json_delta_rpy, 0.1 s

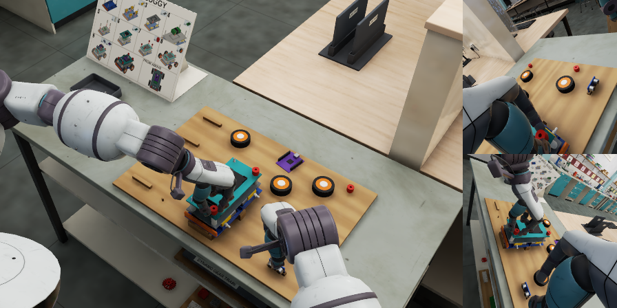R 632 -249 990, -1 0 -100, 72 69 0, 13, tips 21 34 153, 23 81 155, 8 54 93. L 704 -31 894, -3 1 -100, -88 48 3, 6, tips 21 -37 154, 24 -71 155, 9 -56 79. Base. Camera 111 -545 1905, 54 42 -72, 61 -79 0

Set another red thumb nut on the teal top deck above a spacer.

{"left": {"position": {"x": 0.1, "y": -0.1, "z": -1.2}, "grip": 0.00}}
